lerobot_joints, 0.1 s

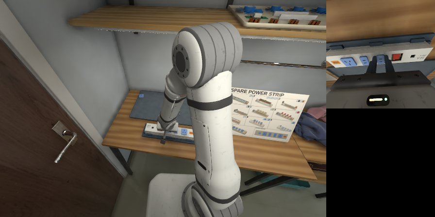R joints -28 23 142 -103 12 -44, 423 139 65, 36 -4 -93, 13 99 0, 22. Torso joints 456. Base. Camera 1 152 726, 67 3 -74, 4 -100 0
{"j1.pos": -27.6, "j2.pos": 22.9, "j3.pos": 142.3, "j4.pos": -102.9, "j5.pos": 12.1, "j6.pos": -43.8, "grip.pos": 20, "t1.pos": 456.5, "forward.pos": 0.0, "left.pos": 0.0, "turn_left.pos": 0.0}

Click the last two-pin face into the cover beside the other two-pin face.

{"j1.pos": -27.3, "j2.pos": 22.6, "j3.pos": 142.0, "j4.pos": -96.5, "j5.pos": 11.4, "j6.pos": -50.3, "grip.pos": 0, "t1.pos": 455.3, "forward.pos": 0.0, "left.pos": 0.0, "turn_left.pos": 0.0}
